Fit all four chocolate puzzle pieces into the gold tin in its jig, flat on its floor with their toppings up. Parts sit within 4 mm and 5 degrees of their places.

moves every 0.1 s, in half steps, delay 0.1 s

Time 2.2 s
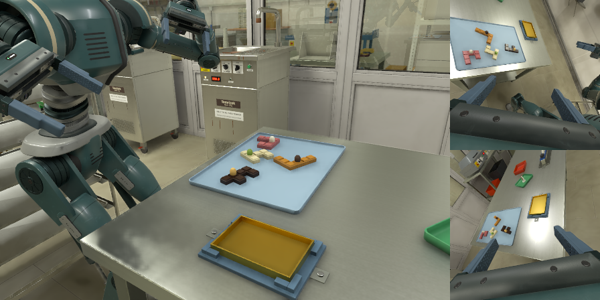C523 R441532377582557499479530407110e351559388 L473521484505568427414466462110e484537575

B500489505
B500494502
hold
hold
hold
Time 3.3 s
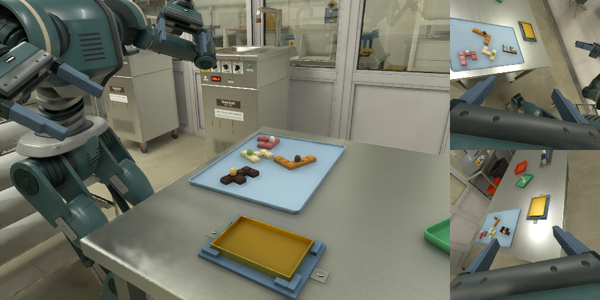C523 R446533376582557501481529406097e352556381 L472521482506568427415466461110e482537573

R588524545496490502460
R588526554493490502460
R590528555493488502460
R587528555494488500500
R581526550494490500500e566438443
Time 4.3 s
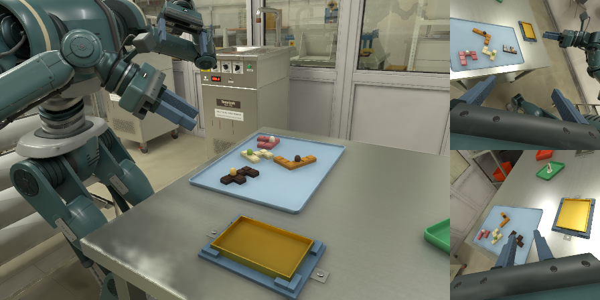C523 R487547401579560512499520402034e386543361 L472521481506568427415466461110e483537573

R566528558496488502500
R563528556494488500500
R559528557493488502500
R556526557494488500500
R553526558494488500500
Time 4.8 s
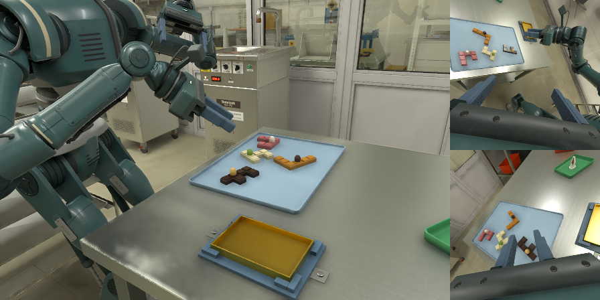C523 R504553417576562517510515402034e407554371 L472521481506568427415466461110e483537573

R549528556494488500500
R545528555494488500500
R543528557494488500500
R540526557494490500500
R536528559496490502500
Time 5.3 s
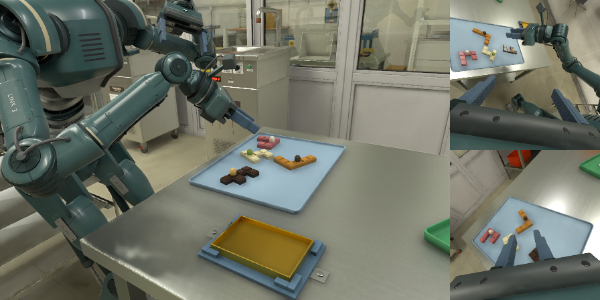C523 R516560431574563522520510403034e420557381 L472521481506568427415466461110e483537573

R532528558494488500500
R529528558494488500500
R525526559496488499500
R522526560496488499500
R519528560494488500500
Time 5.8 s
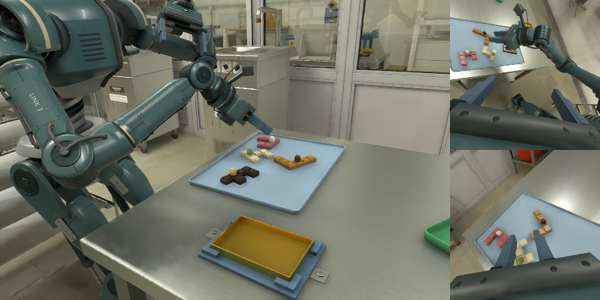C523 R523567447572565527530506405034e429559390 L472521482506568427415466461110e483537573

R517528560494488500500
R514526557494490500500
R509524556496490499500
R507520546496492499500
R503516532497494500500
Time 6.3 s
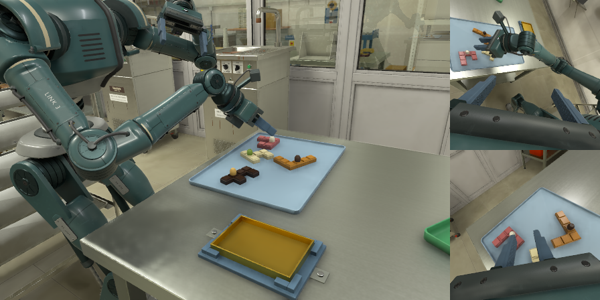C523 R527574462569566530539501408034e434560399 L472521482506568427415466461110e483537573

R501508517
R499502507500498500500
hold
hold
R506502508
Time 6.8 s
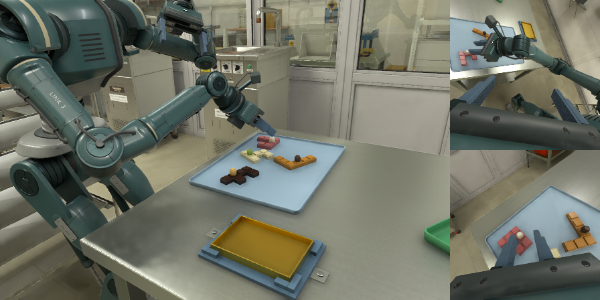C523 R527575465568566531541500409034e435560400 L472521482506568427415466461110e483537573

R514504518
R519510527
R520516528
R514520520
R506522511
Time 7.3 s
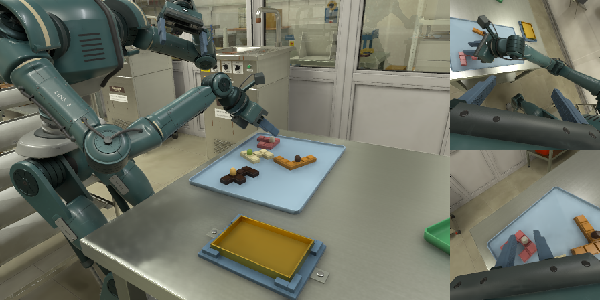C523 R531578471568566531541500409034e438560406 L472522482506568427415466461110e483537573

R502522501
R500518500500500500479
R500514500
R500510500
hold
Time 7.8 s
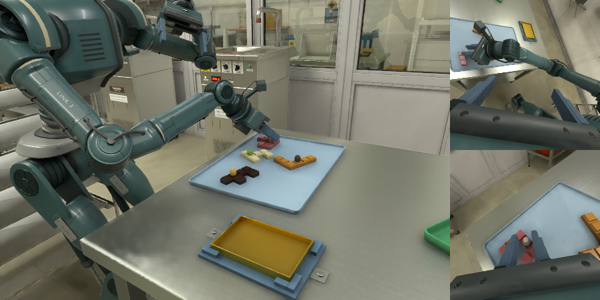C523 R532582471568566531541500409017e437562407 L472521482506568427415466461110e483537573

hold
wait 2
R500490500
R500476500
R501456496
R499446486
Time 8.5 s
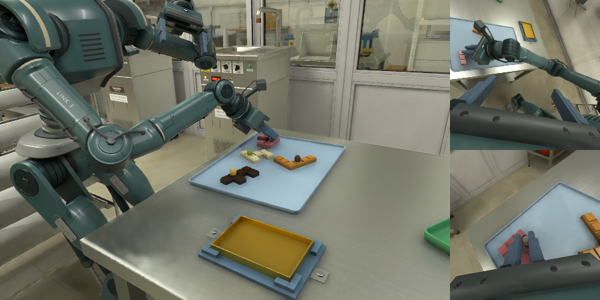C523 R531579471568566531541500409014e438560406 L472522482506568427415466461110e483537573

R496448462
R493462435
R490480411500502500500
R489492397
R487498390
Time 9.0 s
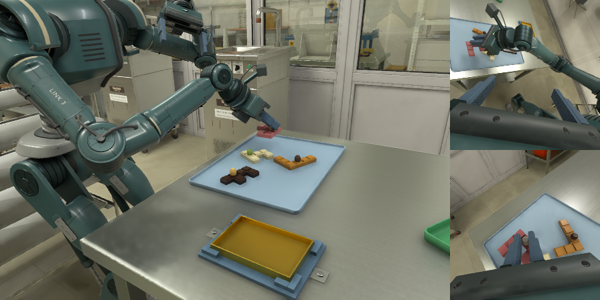C523 R530570456568566530541500409014e434557394 L472521482506568427415466461110e483537573

R487498387
R489498386500502500500
R487500387
R487498387501502498500
R487498385
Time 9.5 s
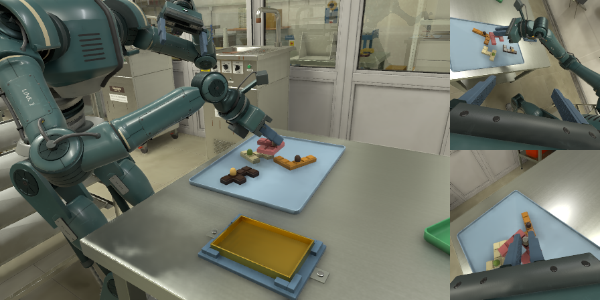C523 R527570427569566530540500408014e422552377 L472521482506568427415466461110e483537573

R486498386500502500500
R487500387
R487498387500504500500
R487498387
R486498386
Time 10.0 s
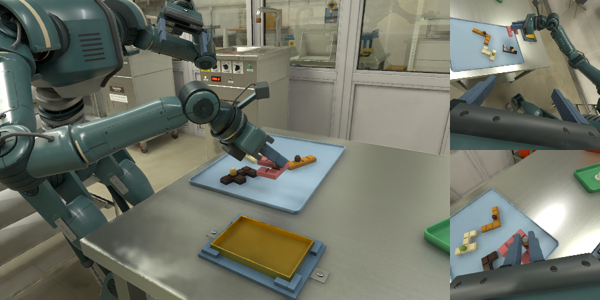C523 R524570398570566528538500407014e412546368 L472521482506568427415466461110e483537573

R487498387500502500500
R487500387
R486504392500502500500
R488510402
R489518416500502500500
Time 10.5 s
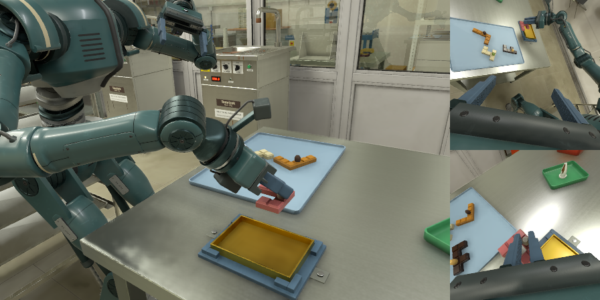C523 R521571369570566527536500407014e408542364 L472521481506568427415466461110e483537573

R492520437
R495516461
R497508482
hold
hold
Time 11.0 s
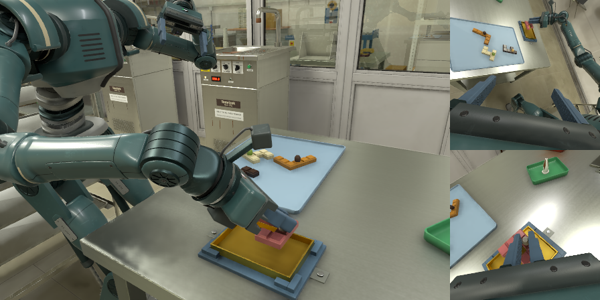C523 R520575357570566527536500407014e409542364 L472521482506568427415466461110e483537573

hold
R500502500
R499506502
R497512503
R499514504500498500500
R500516503
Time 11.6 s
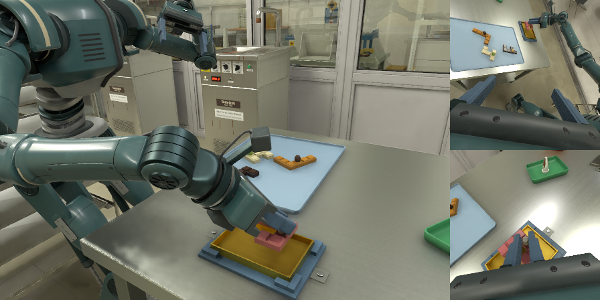C523 R520576357570566527536500407014e409543364 L472521482506568427415466461110e483537573

R500516500
R500516500
R500514500
R500512500
R500508500
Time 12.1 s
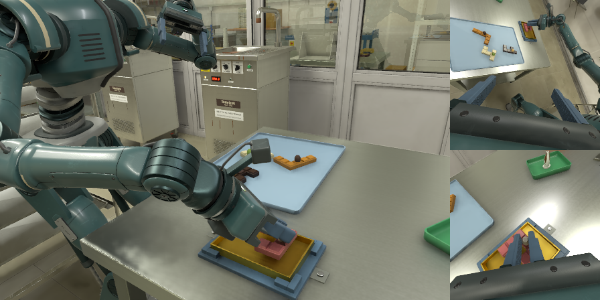C523 R520580357570566527536500407014e409544365 L472521482506568427415466461110e483537573

R500506500
hold
R500502500
hold
hold
R500500500500500500508
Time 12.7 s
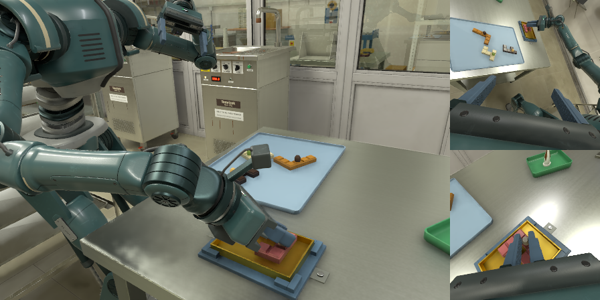C523 R520581357570566527537500407014e410544365 L472521482506568427415466461110e483537573

hold
hold
hold
R500496500
R500488500
R500478503
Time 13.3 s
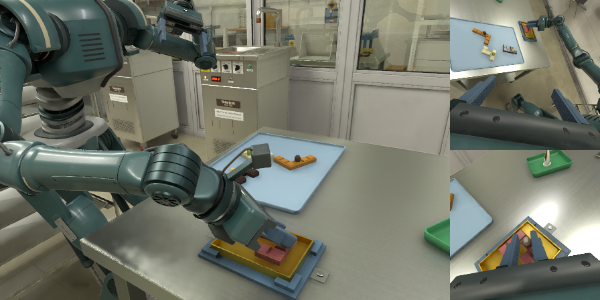C523 R520580357570566527536500407022e409544365 L472521482506568427415466461110e483537573

R502470513500502500500
R509470532499506502500
R516478557499510504500
R521486579499512504512
R523490595499514504500
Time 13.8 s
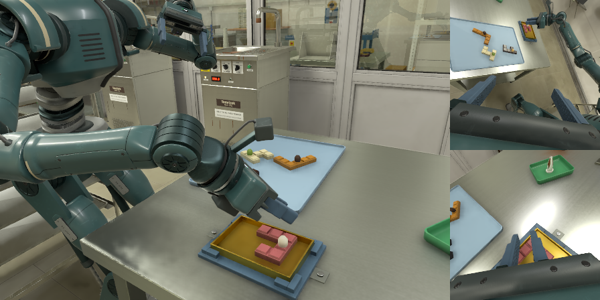C523 R522574368570568523531500405025e409543364 L472521482506568427415466461110e483537573

R525494605498516506500
R528496607499518507500e539520529
R529498606499518507500
R527500606499518507500
R527502606499518507500
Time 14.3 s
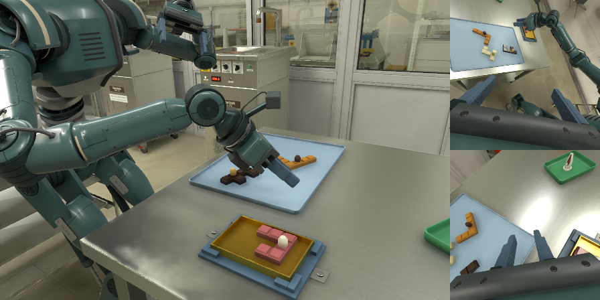C523 R529573396569572511516500401034e419547372 L472521481506568427415466461110e482537573

R527504606500518506500
R528508607500516506500
R525510608499516507500
R526510603499516507500
R523512598500516506500
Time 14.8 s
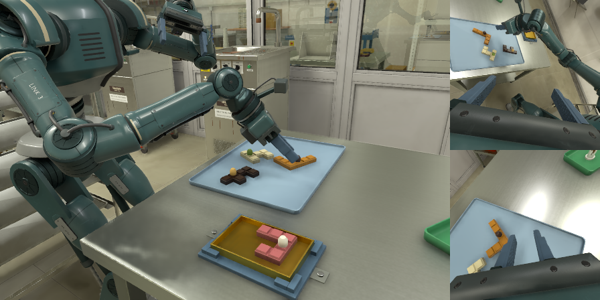C523 R535574423565576501501500400034e435551388 L472521482506568427415466461110e482537573

R521512579499514504500
R514510557500510503500e535490536
R508504531e522484511
hold
R500500503500500500500
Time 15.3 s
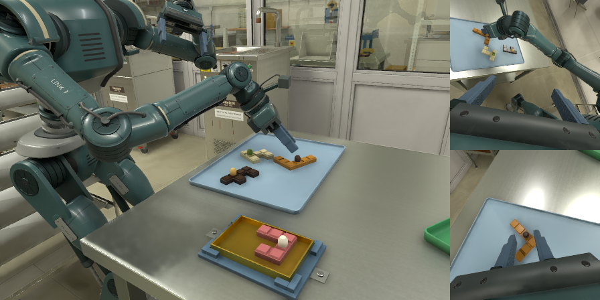C523 R538576436563577496494500400034e443550396 L472521481506568427415466461110e482537573

hold
hold
R504506498
R510514498e505490497
R515522498e510484495
R517524496
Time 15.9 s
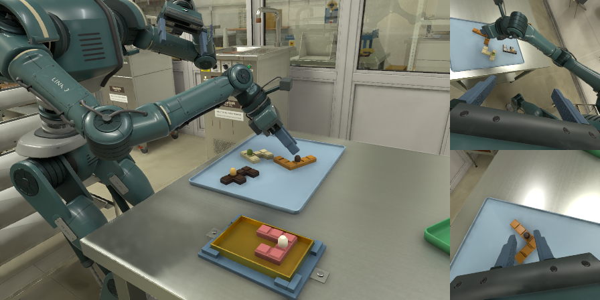C523 R540579436563577496494500400034e444548396 L472521482506568427415466461110e482537573

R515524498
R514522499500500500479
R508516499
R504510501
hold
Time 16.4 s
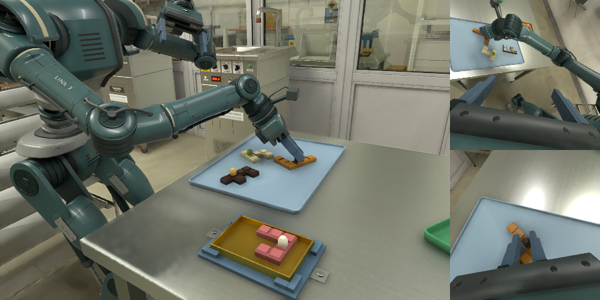C523 R543583436563577496494500400015e445548398 L472521482506568427415466461110e482537573

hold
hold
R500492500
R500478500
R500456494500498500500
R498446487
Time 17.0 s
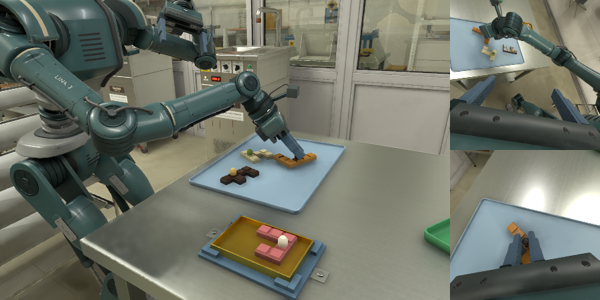C523 R543579436563578496494500400015e445547397 L472522482506568427415466461110e482537573

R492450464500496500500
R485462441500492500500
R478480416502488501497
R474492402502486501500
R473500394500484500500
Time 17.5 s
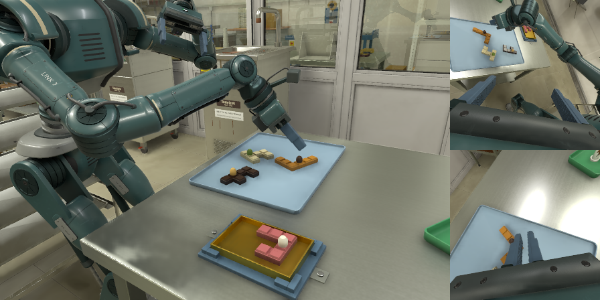C523 R539571419563578501502500400010e438543384 L472521482506568427415466461110e482537573

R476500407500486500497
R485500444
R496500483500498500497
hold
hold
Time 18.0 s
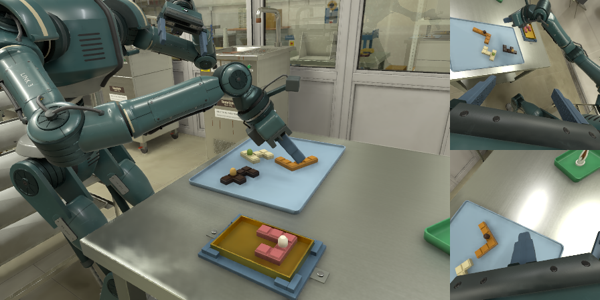C523 R536571407563578505509500400000e432542377 L472522482506568427415466461110e482537573

hold
R501502511500504500534
R503504524500506500500
R506510545500512500500
R508514560500518500500
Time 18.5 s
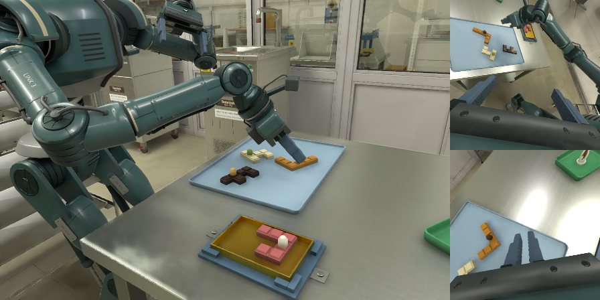C523 R536572411563578502504500400022e434543379 L472521481506568427415466461110e482537573

R509518577500522500500
R509518583498524499500
R509518580498524499500
R509514572500522500500e536504556
R506512553500516500500e529492536
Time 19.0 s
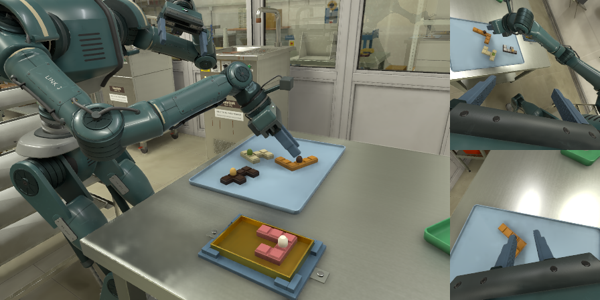C523 R538576431562578490484500401034e443547394 L472521482506568427415466461110e483537573

R503506532500510500500e520490520
R501502514
R500500506
hold
hold
R504506498
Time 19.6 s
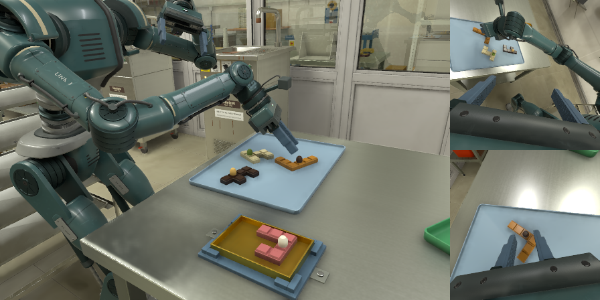C523 R539577436562578487479500402034e446545397 L472521482506568427415466461110e483537573

R511514496e506490500
R515520498e508484499
R518522495e509486502
R517522496e508494507
R514520496500500500479e506494505
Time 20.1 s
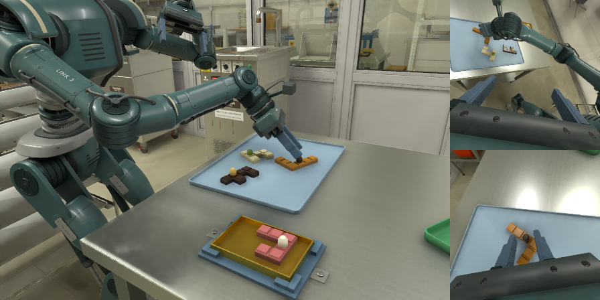C523 R542582435562578487479500402034e447543397 L472521482506568427415466461110e482537573

R508514499e505496504
R503508500
R501504498
hold
hold
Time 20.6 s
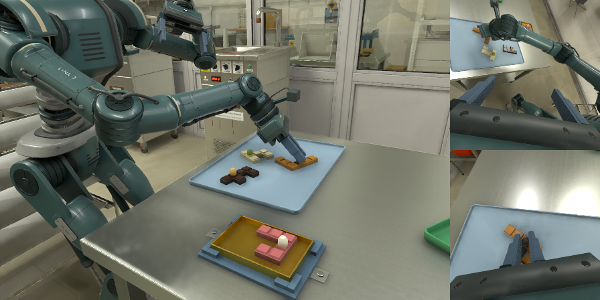C523 R544584435562578487479500402015e448542398 L472521482506568427415466461110e482537573

R500502500
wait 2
R500490500
R500476500
R501456496
R498448487
R492450466500496500500
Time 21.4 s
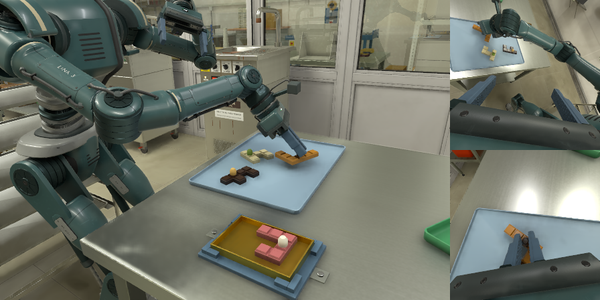C523 R544577434562578487479500402015e449540396 L472521482506568427415466461110e482537573

R484462443500492500500
R478478416500488500500
R474492402501486498500
R472500395500486500500
R471500394500486500500
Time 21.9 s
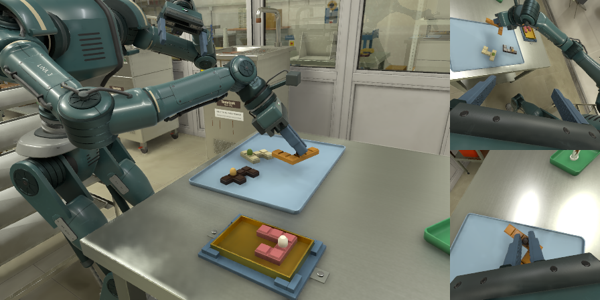C523 R538572412563577493489500401015e438537379 L472521481506568427415466461110e482537573

R472498395500484500500
R472498393500484500500
R472500393500486500500
R471500394502486501500
R471500394502486501500
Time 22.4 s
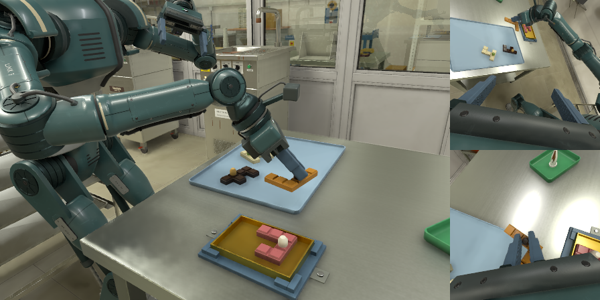C523 R531572385563578502503500400015e423533366 L472521482506568427415466461110e482537573

R472498395501486498500
R472500398498486499500
R471502397500486500500
R474506408500486500500
R478510422500488500500
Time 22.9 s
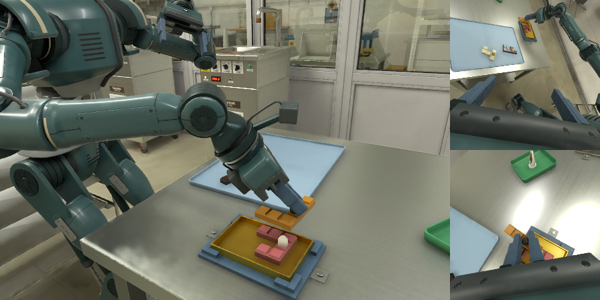C523 R525572359563577510515501401015e415531361 L472521481506568427415466461110e482537573

R484512443500492500500
R488510463500494500500
R495506482
hold
hold
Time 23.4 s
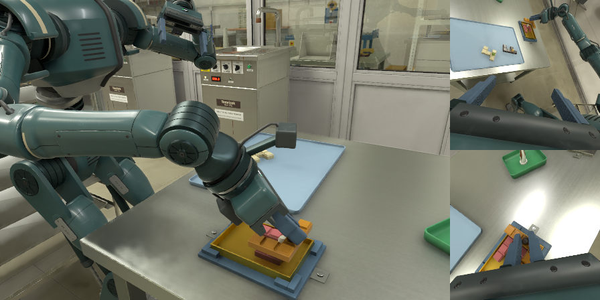C523 R522575350562577513520501402015e415531361 L472521482506568427415466461110e482537573

hold
R500502500497500500500
R500506500496498502500
R499512502493498505500
R500514503492500506500
R500518500492500506500
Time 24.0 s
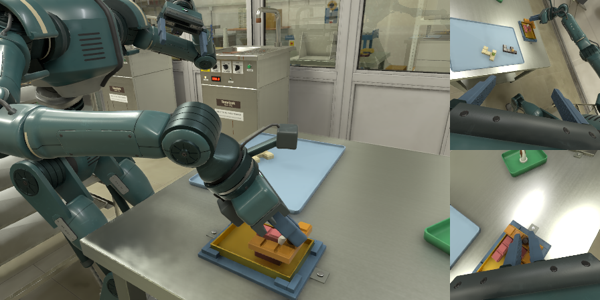C523 R522576350561579511520497402015e415531362 L472521481506568427415466461110e482537573

R500520500492500506500
R500520500492500506500
R502516501
R500512500497500503500
R498508499
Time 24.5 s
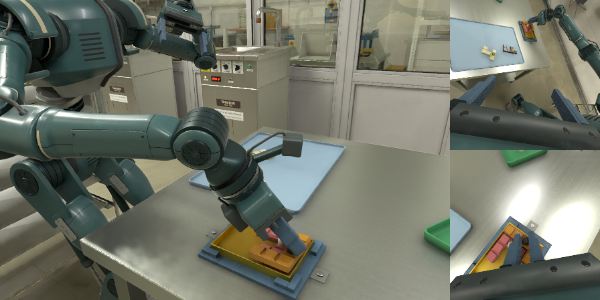C523 R522581350557582506521492402015e417531363 L472521482506568427415466461110e482537573

R500504500
R502502501
R502502504
R502502504501500498500
R502502501503500497500
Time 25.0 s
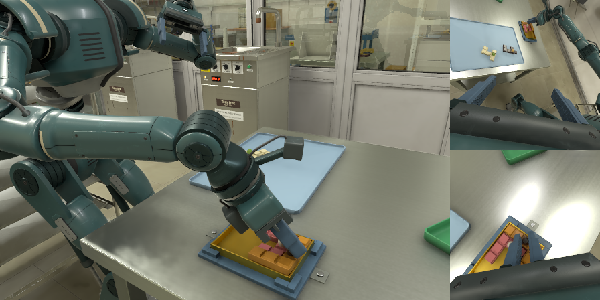C523 R523582350557582505521492402015e417532363 L472522481506568427415466461110e482537573

R500502500505500497500
R498504499508500494500
R498504499509500492500
R500504497509500492500
R500504497507500495500
